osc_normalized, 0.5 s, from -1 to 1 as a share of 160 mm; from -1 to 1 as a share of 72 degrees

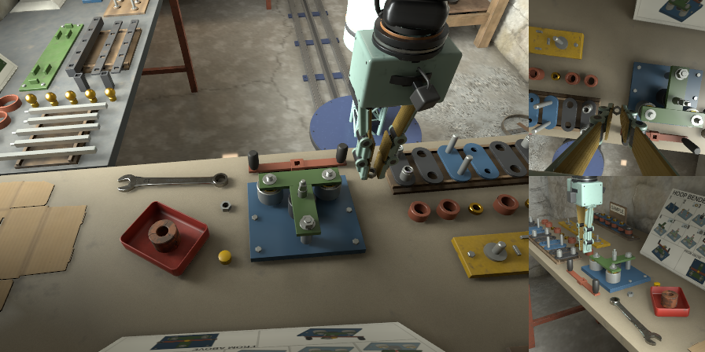R 755 -270 81, 0 0 -100, -1 -100 0, 18. Camera 1179 -469 562, -65 0 -76, 6 100 -5

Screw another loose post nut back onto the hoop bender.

[0.005, -0.118, 0.146, 0.004, 0.003, 0.585, 0.99]
